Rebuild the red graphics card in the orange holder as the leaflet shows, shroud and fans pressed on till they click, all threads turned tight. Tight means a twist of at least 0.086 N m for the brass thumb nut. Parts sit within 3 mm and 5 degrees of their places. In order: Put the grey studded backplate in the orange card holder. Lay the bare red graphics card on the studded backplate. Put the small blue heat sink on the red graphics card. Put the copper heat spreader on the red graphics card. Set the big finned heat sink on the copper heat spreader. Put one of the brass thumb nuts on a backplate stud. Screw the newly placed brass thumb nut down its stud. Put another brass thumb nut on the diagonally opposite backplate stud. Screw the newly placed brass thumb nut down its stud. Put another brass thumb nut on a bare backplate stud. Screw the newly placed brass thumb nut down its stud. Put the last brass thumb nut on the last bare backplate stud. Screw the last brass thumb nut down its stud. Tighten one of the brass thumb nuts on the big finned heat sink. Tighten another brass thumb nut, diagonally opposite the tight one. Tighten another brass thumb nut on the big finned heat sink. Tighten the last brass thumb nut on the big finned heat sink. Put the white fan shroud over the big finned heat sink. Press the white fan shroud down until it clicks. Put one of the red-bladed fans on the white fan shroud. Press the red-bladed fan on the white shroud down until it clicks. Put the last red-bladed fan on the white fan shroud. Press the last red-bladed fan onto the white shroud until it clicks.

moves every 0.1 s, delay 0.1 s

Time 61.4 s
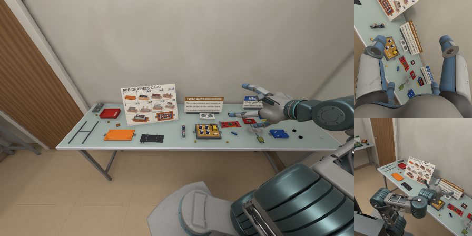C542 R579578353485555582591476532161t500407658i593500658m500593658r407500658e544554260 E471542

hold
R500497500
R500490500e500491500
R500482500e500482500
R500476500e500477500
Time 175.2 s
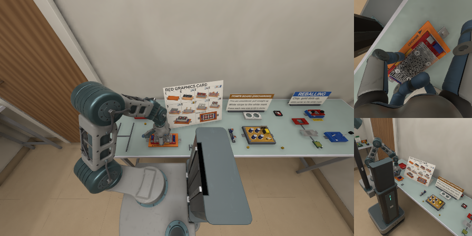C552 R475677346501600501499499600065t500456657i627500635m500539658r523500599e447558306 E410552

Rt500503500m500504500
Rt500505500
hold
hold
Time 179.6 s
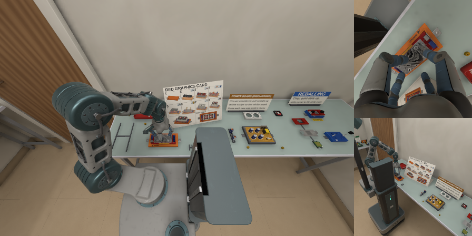C552 R475665346501600501499499600055t500471658i545500664m500545665r457500663e442554300 E410552

Ri491500497m500493497r509500497
Ri493500497m500493497r508500496
Ri494500497m500493497r507500497
R498499502502496501500t500502499i485500495m500484494r511500496
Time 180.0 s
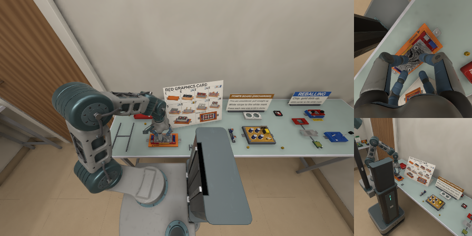C552 R475665346501600501499499600045t500472658i534500661m500535661r469500659e442554300 E410552

R494497506505489501500t500510496i476500490m500474490r520500492
R487495511510478500500t500504498i488500495m500487495r508500497
R481493516515466498500t500512495i481500490m500480490r517500491
R476493520519458495500t500498501i502500501m500502501r498500501e490494481
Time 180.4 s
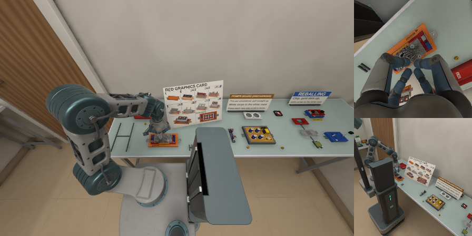C552 R471664349499599511477489597019t500478655i516500654m500516654r483500654e441553297 E410552

R473493523519454492500t500505498i492500496m500492496r509500496e490495486
R472496525516453489500t500495503i507500504m500507504r494500504e493497493
R472500525512452486500t500503499i496500498m500496498r505500498e496501500
R472504525506451484500t500495503i512500505m500511505r489500505
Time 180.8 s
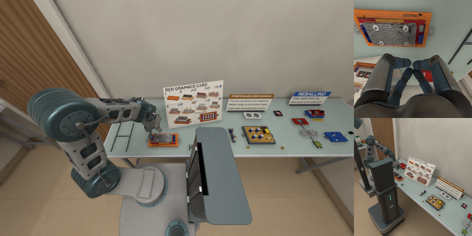C552 R460662360496594533421477557015t500480655i513500653m500513653r486500653e438552292 E410552

R472509526500451483500i510500504m500510504
R472513526494451484500
R473517526488452485500t500499501
R475519525485453487500
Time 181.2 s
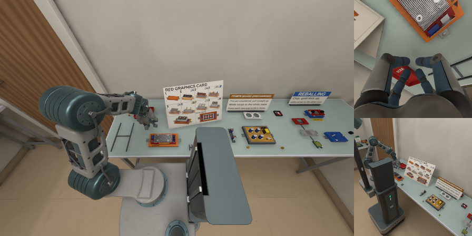C552 R448666370495596527401498490027t500476657i523500657m500522657r478500657e437554299 E410552

R476520524484455490500
R480516520486463493500
R486511514490473496500
R492506507494484499500
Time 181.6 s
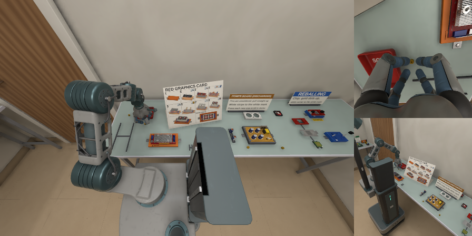C552 R439673379500600504423502436028t500477657i523500657m500523657r477500657e433563318 E410552

R497503502
hold
R500500500
hold
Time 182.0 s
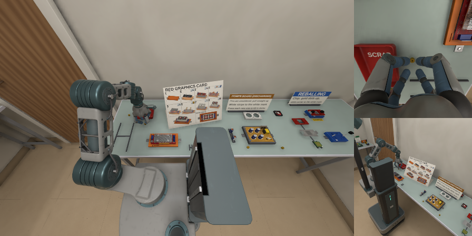C552 R438675380500600500430500429028t500477657i523500657m500523657r477500657e432565323 E410552

hold
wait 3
R500505501
R500511501
R500517502
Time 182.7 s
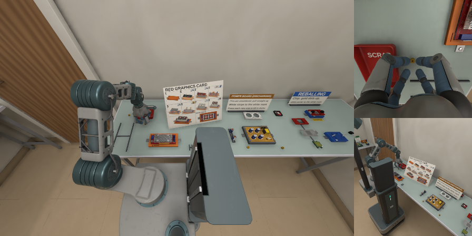C552 R438676380499600500430500429028t500477657i523500657m500523657r477500657e432566324 E410552

R500520501
R500517501
R500512500
hold
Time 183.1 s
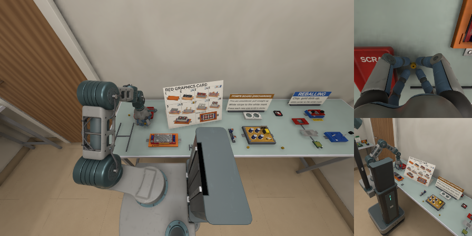C552 R438683381499600500430500429028t500477657i523500657m500523657r477500657e433569327 E410552

hold
Rt500504500i496500500m500495500r504500500
R500500500
Rt500505500i496500500r504500500
R500500500500500499500t500505500i496500500m500494500r504500500
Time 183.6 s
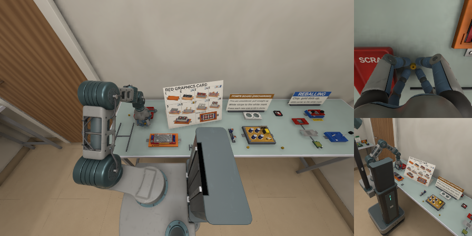C552 R438684381499600500430500429023t500479657i521500657m500521658r479500657e433569328 E410552

R500500500t500505500i496500500m500494500r504500500
Rt500505500i496500500m500494500r504500500
Rt500505500i495500500m500494499r504500500
Rt500500499m500498499r504500500
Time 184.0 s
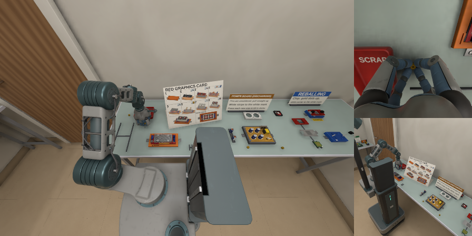C552 R438683381500600500430500429013t500485658i517500657m500517658r483500657e432569328 E410552

Rt500501500i499500500m500497499r501500500
Rt500504498i496500498m500492497r504500498
Rm500493497
hold
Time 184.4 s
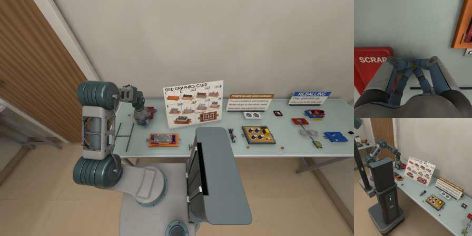C552 R438683381500600500430500429012t500486658i515500658m500516658r485500658e432569328 E410552

Ri496500498r504500498
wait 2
R500497500
R500492500
R501483499
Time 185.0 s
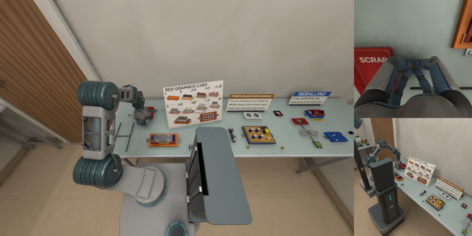C552 R438683381500600500430500429011t500486658i515500657m500515658r485500657e432569327 E410552

R503476496
R512474484500502500500
R521476470500504500500
R529479460500505500500
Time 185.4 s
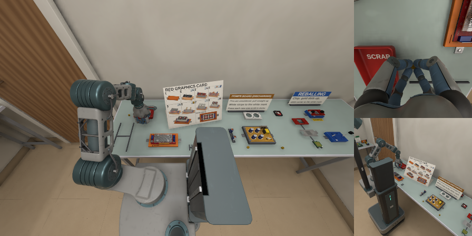C552 R440674378500600500429500430011t500486658i515500657m500515658r485500657e433564321 E410552

R532483456500505500500
R533489454499505500500
R533494453499505500500
R532500454499505500500
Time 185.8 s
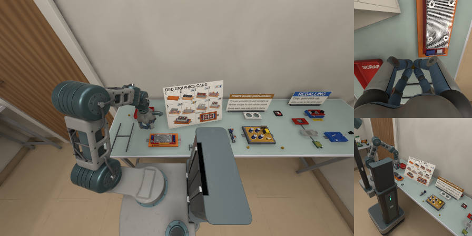C552 R452667360500600501424501435011t500486658i515500657m500515658r485500657e436556306 E410552

R530504458499505500500
R523504468499504500500
R515503479
R507501490499501499500
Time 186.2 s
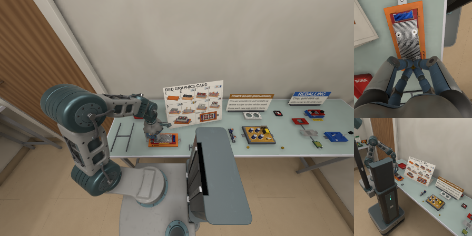C552 R464668343499600501420500440011t500486658i515500657m500515658r485500657e439553297 E410552

R503501497
hold
hold
hold
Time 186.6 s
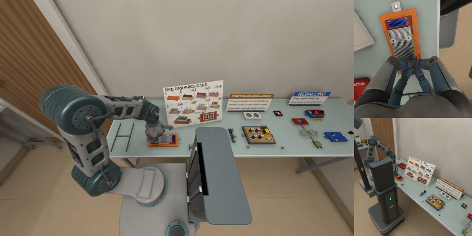C552 R466668341500600500419500441011t500486658i515500657m500515658r485500657e439553296 E410552

hold
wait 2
R500502500500495500500
R500504500500489500500
R500506501500487501500
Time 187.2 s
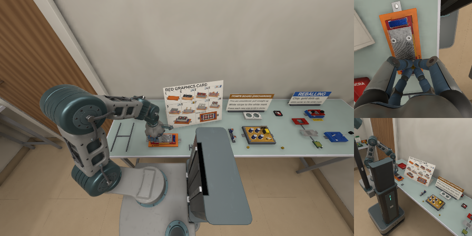C552 R466669341500600500421500439011t500486658i515500657m500515658r485500657e439553297 E410552

R500507501501489501500
R500508500501494500500
R499507499
R499504500
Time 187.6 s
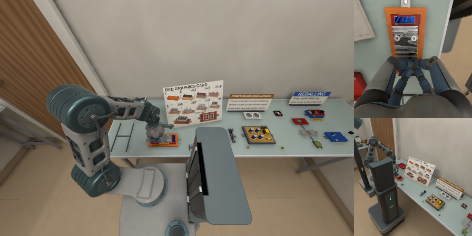C552 R466672341500600500431500428011t500486658i515500657m500515658r485500657e441554298 E410552

hold
R500501500
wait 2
R500501500500509500500t500505497i493499496m500492496r507499496
R500501501500521500500i492499496m500491496r507499496
